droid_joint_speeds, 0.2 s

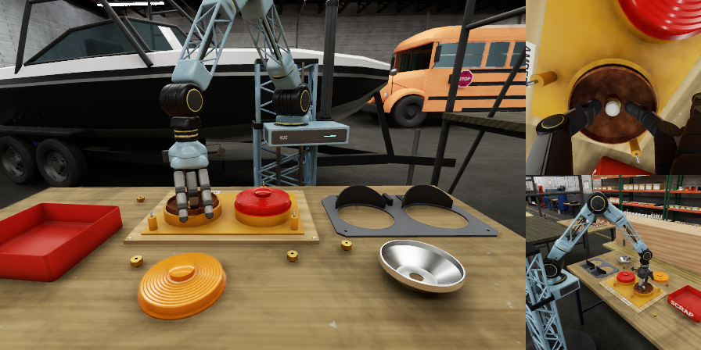R joints 40 36 2 109 -2 35 -49, 558 -389 40, 1 0 -100, 98 22 0, 38, tips 0 -32 175, 30 125 157, 0 30 178, -30 125 157. Torso joints 528. Base. Camera 1264 -262 341, -95 10 -31, 11 99 -1

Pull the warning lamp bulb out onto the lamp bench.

[0.00, 0.06, 0.00, 0.01, 0.00, -0.07, 0.00, 0.75, 0.000, 0.000, 0.000, 0.000, 0.000, 0.000, 0.000, 0.000, 0.000, 0.000, 0.000, 0.000, 0.000, 0.000, 0.000, 0.00]
